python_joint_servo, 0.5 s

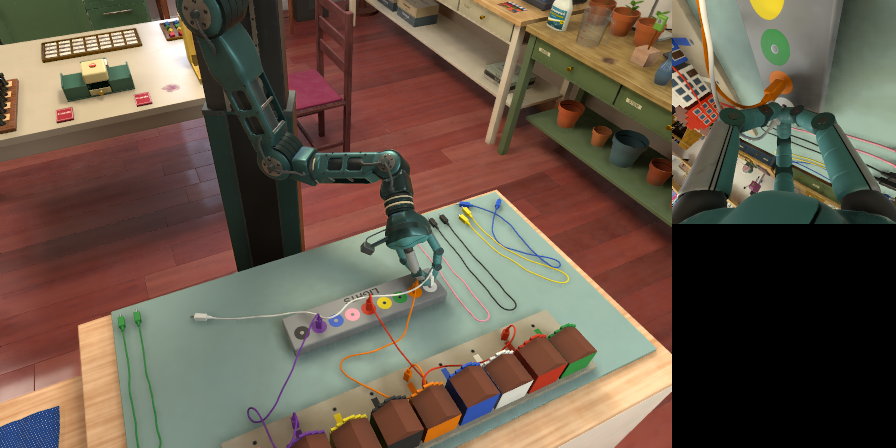R joints -70 14 92 -52 -72 -89, 353 430 910, 34 40 -85, -94 22 -27, 1, tips 0 -13 152, 1 0 149, -12 7 151. Torso joints 736. Base. Camera 1017 253 1708, -72 -2 -70, -2 100 0
arm.servo_j([-1.221, 0.241, 1.606, -0.914, -1.262, -1.553])
arm.gripper.move(0.001)
arm.move_thumb(0.000, -0.013, 0.152)
arm.move_index(0.001, 0.000, 0.149)
arm.move_middle(-0.012, 0.007, 0.151)
torso.move(0.736)
base.move(0.000, 0.000, 0.000)

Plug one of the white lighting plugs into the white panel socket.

arm.servo_j([-1.196, 0.263, 1.552, -0.869, -1.246, -1.557])
arm.gripper.move(0.005)
arm.move_thumb(0.000, 0.004, 0.143)
arm.move_index(-0.015, -0.009, 0.137)
arm.move_middle(0.010, -0.005, 0.138)
